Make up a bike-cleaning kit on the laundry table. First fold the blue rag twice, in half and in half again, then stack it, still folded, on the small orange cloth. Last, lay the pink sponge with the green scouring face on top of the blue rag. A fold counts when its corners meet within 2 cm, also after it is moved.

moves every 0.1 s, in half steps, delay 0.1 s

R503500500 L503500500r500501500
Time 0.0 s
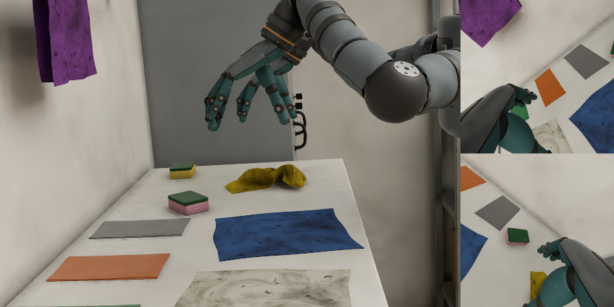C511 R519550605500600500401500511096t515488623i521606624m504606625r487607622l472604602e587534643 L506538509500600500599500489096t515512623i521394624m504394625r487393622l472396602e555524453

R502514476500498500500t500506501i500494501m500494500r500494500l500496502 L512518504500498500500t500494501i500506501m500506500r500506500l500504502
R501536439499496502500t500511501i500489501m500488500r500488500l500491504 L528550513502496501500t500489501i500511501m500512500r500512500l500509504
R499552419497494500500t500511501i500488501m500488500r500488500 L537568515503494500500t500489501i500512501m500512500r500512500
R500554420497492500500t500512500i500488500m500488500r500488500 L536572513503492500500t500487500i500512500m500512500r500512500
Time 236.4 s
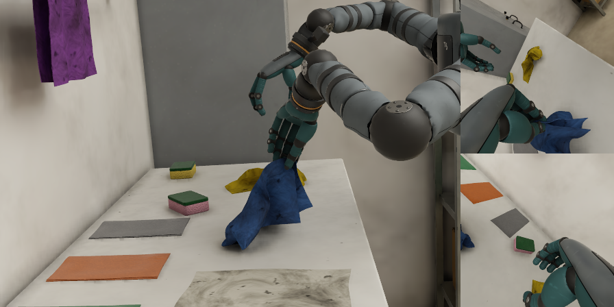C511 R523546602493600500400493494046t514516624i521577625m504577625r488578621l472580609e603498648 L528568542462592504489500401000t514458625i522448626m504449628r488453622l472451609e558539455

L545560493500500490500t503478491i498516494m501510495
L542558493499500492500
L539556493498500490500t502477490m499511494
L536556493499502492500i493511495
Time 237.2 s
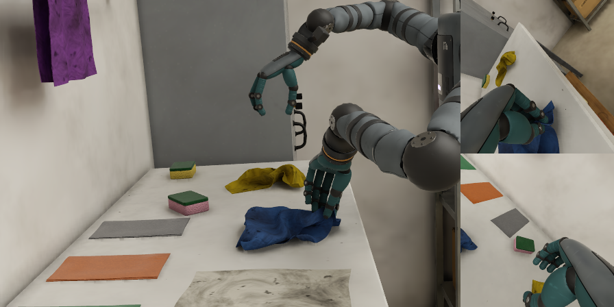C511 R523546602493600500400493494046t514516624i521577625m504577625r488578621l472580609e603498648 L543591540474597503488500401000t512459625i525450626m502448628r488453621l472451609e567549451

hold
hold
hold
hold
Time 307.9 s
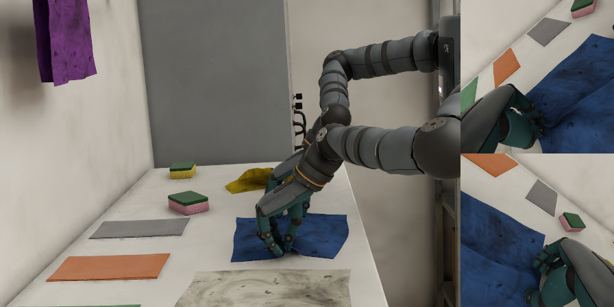C511 R525597567498600495403499522033t515521624i521570625m504569625r488568622l472570609e566527626 L516597516500600506597501478000t514462624i521451625m506451625r488453622l472451609e568543446

Rt500505500m500496500r500494500l500495500
Ri500494500m500496500r500494500l500495500
Rt500505500i500494500m500496501r500494500l500495500
Rt500505500i500494500m500496501r500494500l500495500
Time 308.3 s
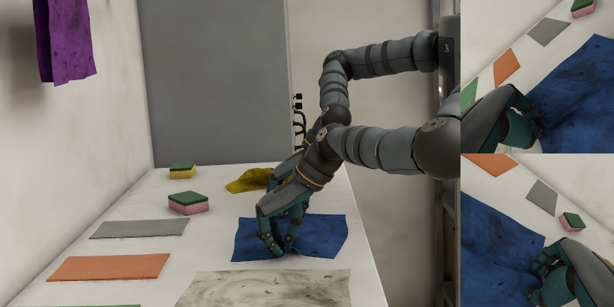C511 R525597567498600495403499522024t515524624i521563626m504564625r488560622l472564609e566527626 L516597516500600506597501477000t514462624i521451625m506451625r488453622l472451609e568543446

Rt500505500i500494500m500496501r500494500l500495500
Rt500506500i500494500m500495500r500494500l500495500
Rt500506500i500494500m500495500r500494500l500495500
Rt500506500i500493500m500495500r500494500l500495500
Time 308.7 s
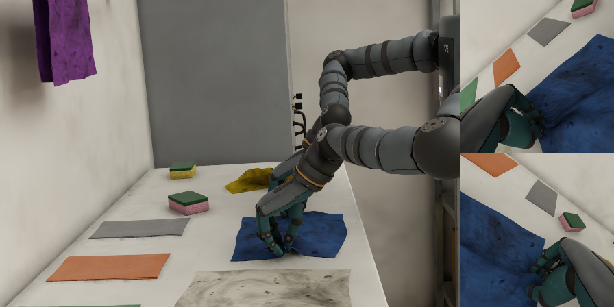C511 R525597567498600495403499522012t515530624i521556626m504557625r488553622l472558609e566527626 L516597516500600506597501477000t514462624i521451625m506451625r488453622l472451609e568543446

Rt500506500i500493499m500496500r500494499l500495500
Rt500506500i500493499m500496500l500495500
Rt500506500i500494498m500496500l500494500
R503510503t500502500m500496500r500499500
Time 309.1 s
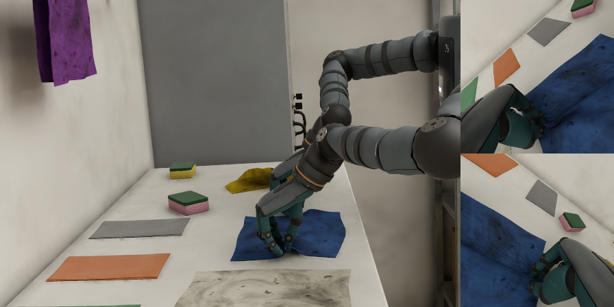C511 R525597567498600495403499522003t515534625i521551626m504553625r488547621l472552609e566527626 L517597516500600506597501477000t514462624i521451625m506451625r488453622l472451609e568543446

R503510503m500495500
Rm500495500
Rt501510497m500499499
Rt503527490i499489495m500496497
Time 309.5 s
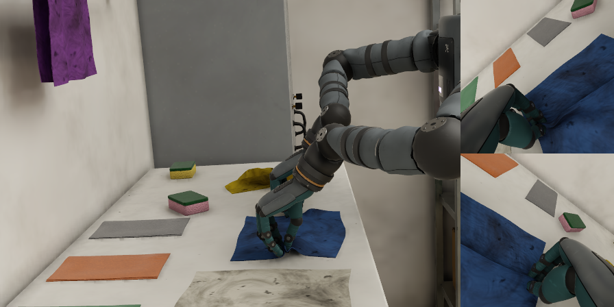C511 R525597567498600495403499522000t515534625i521550625m504550625r488547621l472549609e566526626 L516597516500600506597501477000t514462624i521451625m506451625r488453622l472451609e568543446

Rt505542479i498481490m501492494
Rt507546474i497477488m501489494
hold
hold
Ri497476487
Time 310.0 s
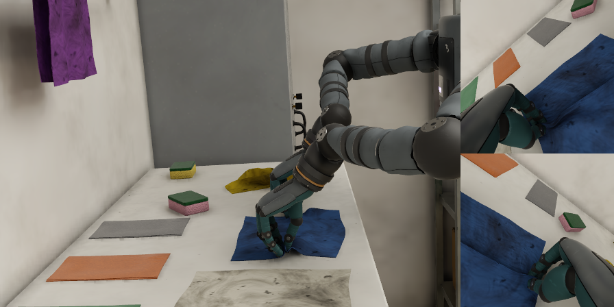C511 R525597567498600495403499522000t515537625i521550625m508550625r488547621l472549609e566527626 L516597516500600506597501477000t514462624i521451625m506451625r488453622l472451609e568543446

R504500501498498499500 L503498500500498497500
R504488501 L503486500
R503470500 L503468503
R503456500501500498500 L504454501500500500500
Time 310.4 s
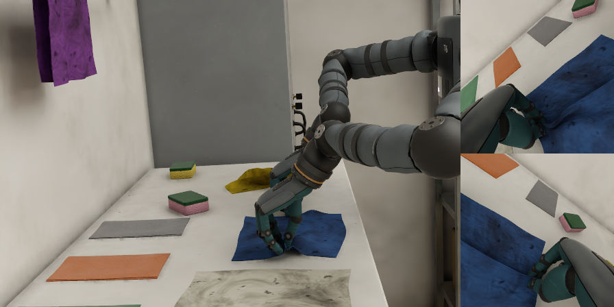C511 R525594567499600495402500522000t515537625i521550625m508550625r488547621l472549609e567525627 L516594516501600506598500478000t514462624i521451625m506451625r488453622l472451609e567542445

R504448501 L504448501
R502442501 L503444500
R502454501e502470504 L502452501e494490501
R502478501 L502478501e493488502
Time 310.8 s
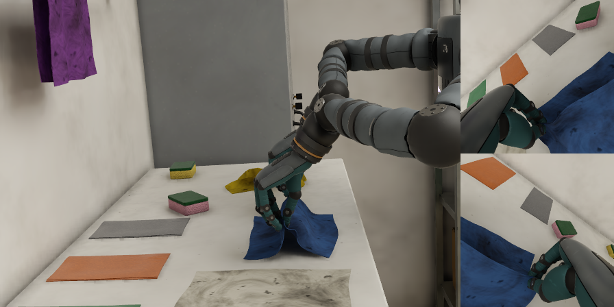C511 R525584567499600495402500522000t515537625i521550625m508550625r488547621l472549609e567520628 L517584516501600506598500478000t514462624i521451625m506451625r488453622l472451609e566538445

Le494490501
hold
L502500501
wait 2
R510470498496506486500t505539480i497480490m497491495 L494468498496506486500t506464481i497520490m499510495
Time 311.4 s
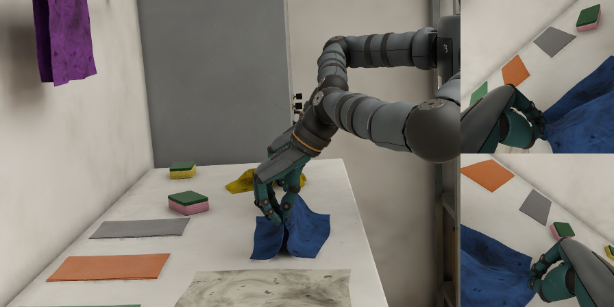C511 R525582567500600495402501522000t515537625i521550625m508550625r488547621l472549609e567518628 L517582516502600506598500478000t514462624i521451625m506451625r488453622l472451609e566537445

R518440491491514472500t504534483i498482491m497492495 L488438496491512472500t505468484i497518491m499509495
R521436486491518472500t504531486i498484493m497493496 L488436496490516471500t504471487i498516493m498508496
R525452482492518475500t504529487i498485493 L489452494490520474500t504473488i498515493
R532466477492522478500t504527489i499485494m500494497e488478480 L488466493492524478500t504475490i498514494m499507497
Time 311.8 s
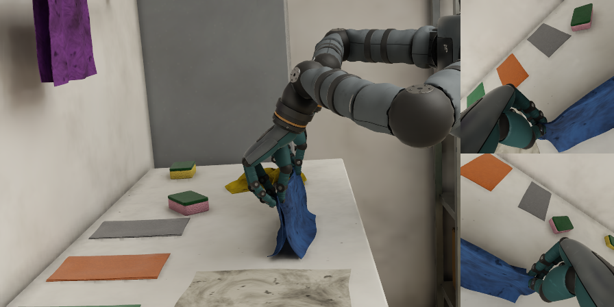C511 R529573565514598490406516530000t514537624i521551626m505550625r488547621l472549609e567513627 L515572515517598500594483471000t514462624i522451625m505450625r488453622l472451609e560531448

R538476472492528481500t504525490i500485494 L488476493494528482500
R543482466493532487500t505524490 L489482494493532487500t506476490
R546486463492532488500t505524490i502486494 L491486492493532489500t506476491i503514495
R544490461492532488500t505524491 L492490491493532489500t506477491
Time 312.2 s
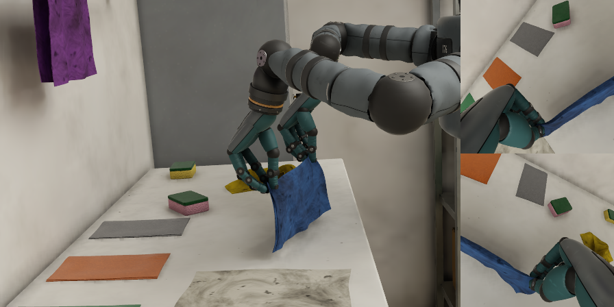C511 R538566557525594478419532549000t512537624i517551626m504551625r488547621l472549609e563509620 L512566513531594487581467452000t511462624i517451625m503451625r488453622l472451609e555527454

R543496460493532489500t505524491 L493494492493532489500i502513495
R540500460493528489500t504523491 L497500495492530491500
R537504461492526491500 L499504494491526492500t506478492
R536506462491524492500 L502506494492524494500
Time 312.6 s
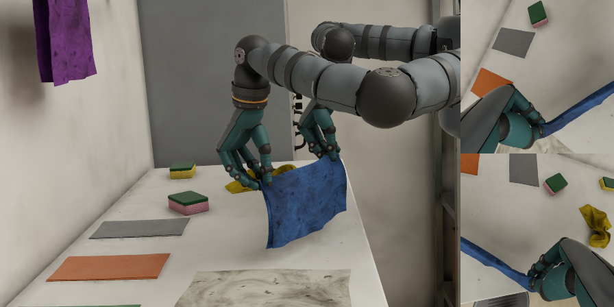C511 R547565548526591467435542563000t514538624i522550626m504551625r488547621l472549609e559509613 L510565510534591475565458437000t511462624i518451625m503451626r488453622l472451609e551526459

R532508464492522494500i497488495 L504508495492522494500
R519506480495512496500
R508502493 L502502501497504500500
R503500503498500499500
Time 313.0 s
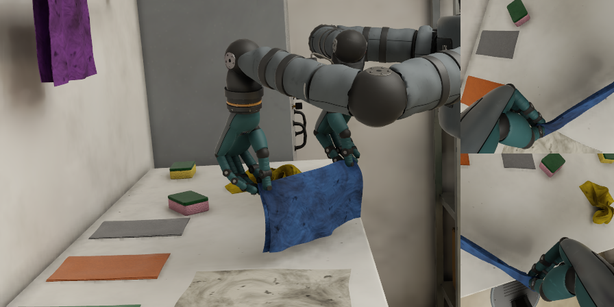C511 R551567541524588460445547569000t513539624i520551626m504551625r488547621l472549609e557510609 L510566509534588466555453431000t511462624i518451625m503450626r488453622l472451609e550526461

Rm501494498 L503498503
hold
hold
hold
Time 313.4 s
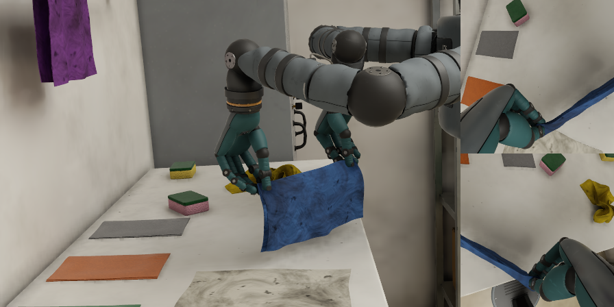C511 R551567541525588460445547569000t514539624i519551626m505550625r488547621l472549609e557510609 L510566509533588466555453431000t511462624i518451625m503450626r488453622l472451609e550526461

Rm500494497
hold
hold
hold
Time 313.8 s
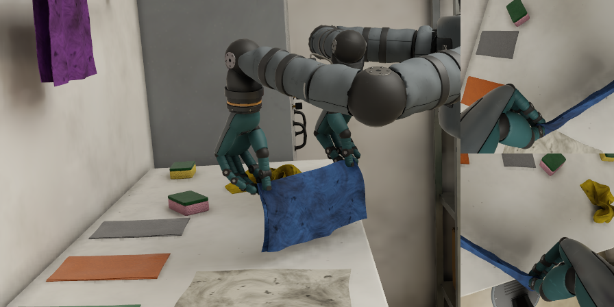C511 R551567541525588460445547569000t514539624i519551626m504550625r488547621l472549609e557510609 L510566509533588466555453431000t511462624i518451625m503450626r488453622l472451609e550526461

hold
hold
hold
hold
